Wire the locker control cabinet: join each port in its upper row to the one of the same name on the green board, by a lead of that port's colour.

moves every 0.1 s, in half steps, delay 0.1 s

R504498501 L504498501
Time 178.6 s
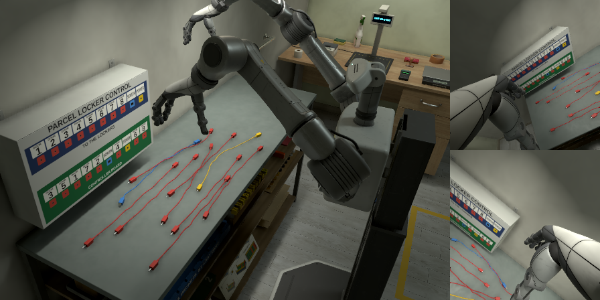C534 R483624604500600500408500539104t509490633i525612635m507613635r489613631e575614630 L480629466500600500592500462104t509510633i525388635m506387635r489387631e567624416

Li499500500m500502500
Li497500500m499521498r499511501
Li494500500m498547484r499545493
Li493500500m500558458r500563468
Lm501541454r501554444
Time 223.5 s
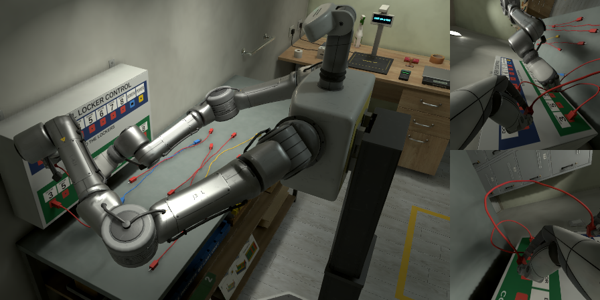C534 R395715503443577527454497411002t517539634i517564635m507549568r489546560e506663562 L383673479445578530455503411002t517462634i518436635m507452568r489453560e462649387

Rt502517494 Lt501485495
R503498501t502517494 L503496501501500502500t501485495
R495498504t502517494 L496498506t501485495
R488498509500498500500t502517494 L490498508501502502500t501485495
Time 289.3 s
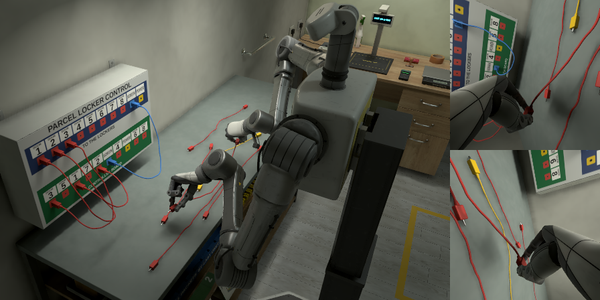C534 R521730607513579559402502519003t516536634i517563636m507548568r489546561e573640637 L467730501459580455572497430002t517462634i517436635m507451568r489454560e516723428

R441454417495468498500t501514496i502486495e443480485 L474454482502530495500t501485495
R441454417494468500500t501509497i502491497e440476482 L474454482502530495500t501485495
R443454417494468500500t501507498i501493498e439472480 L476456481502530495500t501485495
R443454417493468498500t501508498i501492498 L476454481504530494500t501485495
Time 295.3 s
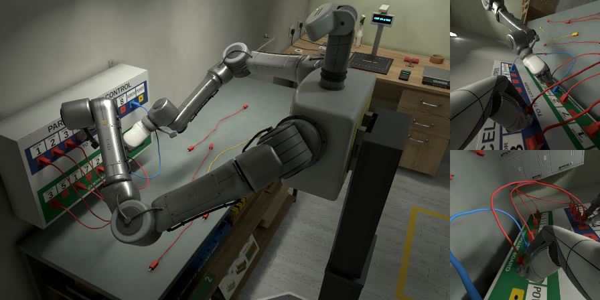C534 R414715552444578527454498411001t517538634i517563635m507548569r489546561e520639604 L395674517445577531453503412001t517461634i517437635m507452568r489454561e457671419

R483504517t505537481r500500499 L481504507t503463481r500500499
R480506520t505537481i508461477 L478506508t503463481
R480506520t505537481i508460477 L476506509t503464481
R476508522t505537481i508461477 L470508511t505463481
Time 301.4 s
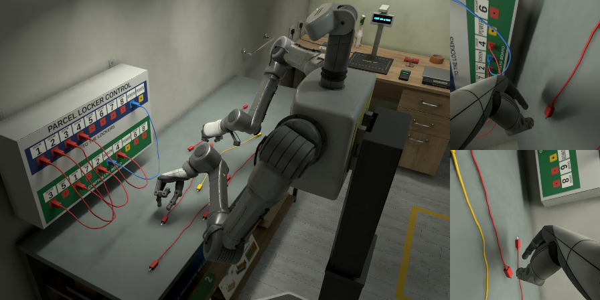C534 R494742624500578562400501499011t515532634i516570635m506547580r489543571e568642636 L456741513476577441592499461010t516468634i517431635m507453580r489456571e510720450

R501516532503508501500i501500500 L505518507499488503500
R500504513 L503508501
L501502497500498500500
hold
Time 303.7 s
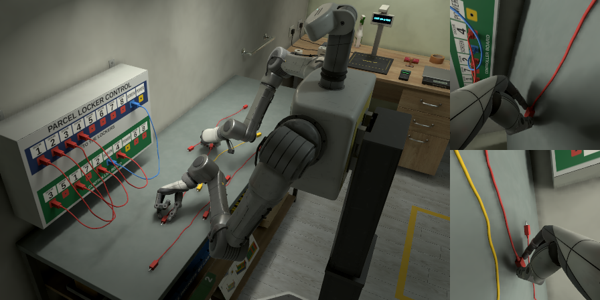C534 R493755634506577564400500509007t516535634i517569635m506547581r489543571e566651633 L456755513481577439595500470007t516465634i517432635m507453580r489456571e513722452

Rt501505500i500495500 L501500497t501496500i500503500
Rt500501500i500499500 Lt500495498i500505498
Rt501506498i501494498m500500499r500500499 Lt501489496i502511496m500500497r500500497
Rt501513495i502488495m500500496r500500497 Lt501484494i503517494
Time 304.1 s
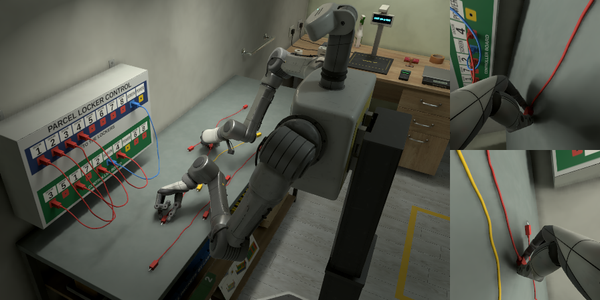C534 R493756634505577564400500508003t516537635i517566636m506547581r489543571e566652633 L456756513481577439595500469003t516463635i517435636m507453580r489456571e513722452

R501498497t501513496i502488496 Lt501484494i503515494m500500497r500500497
Rt501507498i501494498m500500497r500500497 Lt501484495i502516495m500500497r500500497
Rt500507498m500500497r500500497 Lt501484495m500500497r500500497
Rt501507498m500500497r500500497 Lt501484495m500500497r500500497
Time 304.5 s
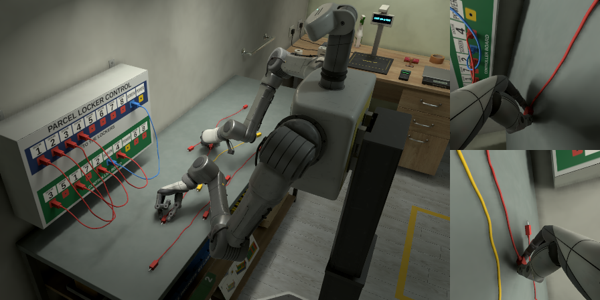C534 R493756634505577564400500508002t516538634i517565635m506547577r489543568e566652633 L456756513481577439595500469002t517462634i517436635m507452577r489456567e513722452

R500488496t501507498m500500497r500501497 L501488497t501484495i503515494m500500497r500499497
R500474496t501507498m500500497r500501497 L502476499500502500500t501484495m500500497r500499497
R499452496500496500500 L503454501500506500500t501484495m500500497r500499497
R500436494499492498500t501507498m500500497r500501498 L504436500502512499500t501484494m500500497
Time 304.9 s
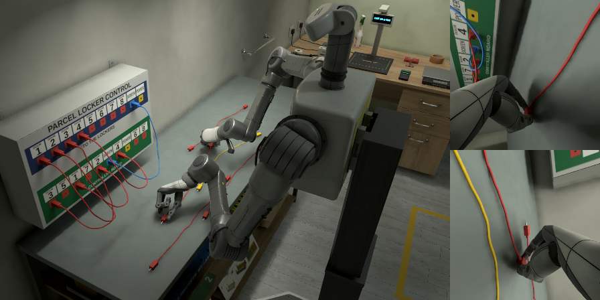C534 R493754633505577564400500508002t516538634i517565635m506548574r489544564e566650634 L456754513480577439595500469002t516462634i518436635m507452573r489455563e513721452

R501422491497486499500e519434516 L506422500501522497500t501484494m500500497r500499498
R501414487496482500500t501508498i501492498m500500497r500501498 L506416500502530495500t501484494m500500497
R500416477495478498500t501508498m500501497r500501498 L504418500502534495500t501485495m500499498r500498499
R501426463495478498500t500510497i501490497 L504426499502536495500t501485495
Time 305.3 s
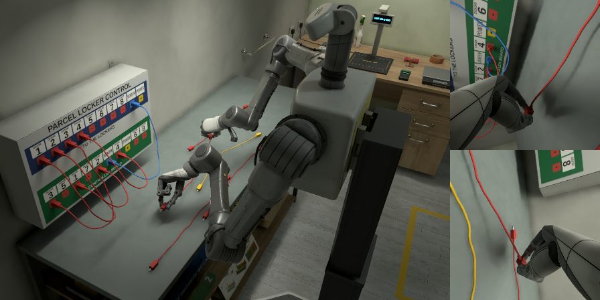C534 R493739632500578563400500499002t516538634i517565635m507548570r489545562e571638637 L457739514473578444589498455002t517462634i518436635m507452569r489454561e510721449

R502436448495476498500t501511496i502489496r500501499 L501436497502538495500t501485495e466490472
R502442433495476498500t501513495i502487495 L500444494502538495500t501485495e465488468
R505448421495476498500t501515495i502486495e500462500 L497450493504536494500t501485495
R504450415495476498500t501516494i502485494 L496452491504536494500t501485495
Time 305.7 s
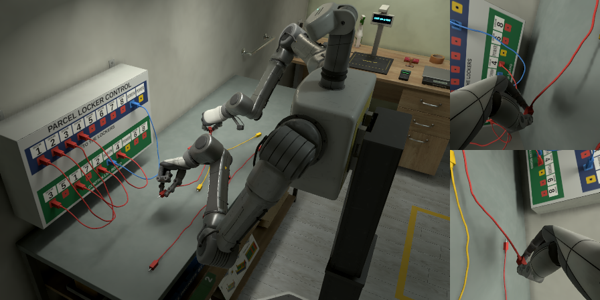C534 R492725622491580559402502482002t517538634i517564635m507549568r489546560e576628639 L456725514462580454574496433002t517462634i518436635m507451568r489453560e504719443

R502452416495478498500t501516495 L497452493504536494500t501485495
R503452418494478496500t501516495 L499452492502538495500t501485495
R504452415494476496500t501514496i502487496m500500499 L497452493502538495500t502485495
R504452415493476498500t501516495i502486496e483468494 L497452493504538494500t502485495
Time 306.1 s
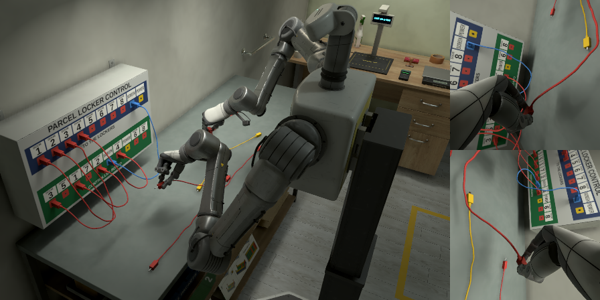C534 R493714603482583553407503464002t517538634i517564635m507549568r489546560e575621638 L455715514454583469550495414002t517462634i518436635m507451568r489453560e497716434

R499452417493476498500t501514495i502487496e478470491 L496452491504536494500t502485495
R493452419495476498500t501515495i503485495e474468493 L496452491504536494500t502485495
R484452425495476498500t501513496i503486495e467470487 L496452491504536494500t502485495
R476452430495476498500t500508498i501491497e465466486 L495452493504538494500t502485495
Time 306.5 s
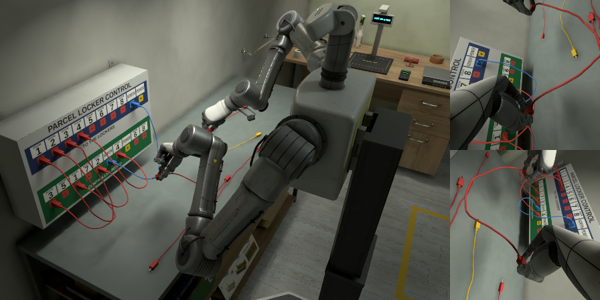C534 R492706588475585547413502450002t517539634i517565635m507549567r489546560e571616637 L455706513451585481529496404002t517462634i518436635m507451568r489453560e491712430

R469452435492476496500t500506498i500493498e463460482 L495452491504538494500t502485495
R465450436492478496500t500507498m500500501e460456479 L495452491504538494500t502485495
R462450438495476498500t500507498e460458479 L495452491502536495500t502485495
R458452445496476500500t500507498e461460476 L492450495503536497500t502485495
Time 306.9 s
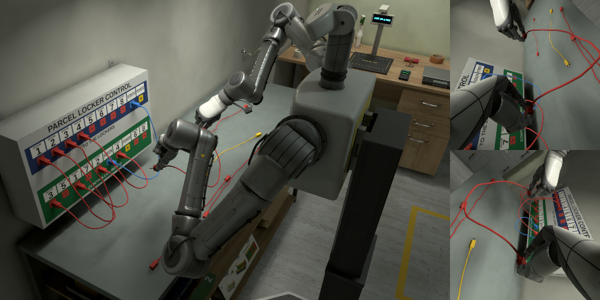C534 R486696574470587538423502436003t516538634i517565635m507549567r489546560e564608633 L453697513451587497502498400002t517462634i518436635m507451568r489453560e484705423

R451452461497476503500t500508498e471460479 L480448503504534500500t502485495
R442452481501476508500t501510497i502490497 L466446511506532504500t502485495
R431454505504476511500t501511496i502489496 L450446521507528508500
R421454523506476515500t501513496i502487496 L438444530509526512500
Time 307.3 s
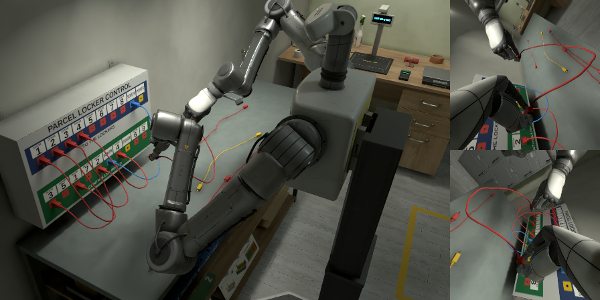C534 R475687565462587532435500424003t516538634i517565635m507549568r489546560e557600629 L449686514452587511477500403002t517462634i518436635m507451568r489453560e475697420

R416460534506478517500t501514495i502485495 L434446534508524516500
R419470535509478518500t501516494i502484494 L432448534509522518500e467464521
R427496532508482514500t501516494 L438460534508516514500
R436524528504488511500t501516495 L444472532506512511500
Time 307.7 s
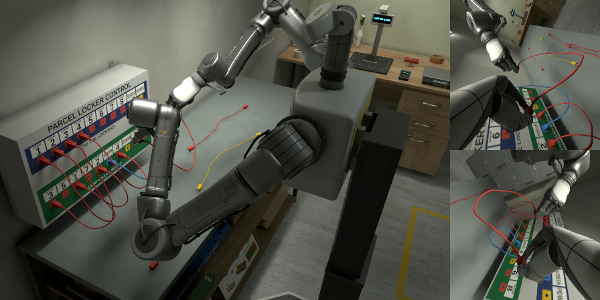C534 R455678572447580528451498413002t517539634i517564635m507549568r489546560e554599627 L433674522446580526459502409002t517462634i518436635m507451568r489453560e465686424

R446556522503494507500t501516495 L453486533
R455580517t501516494 L457496533503502503500
R460594513t501516494 L463502533
R463596510t501516494 L464502530
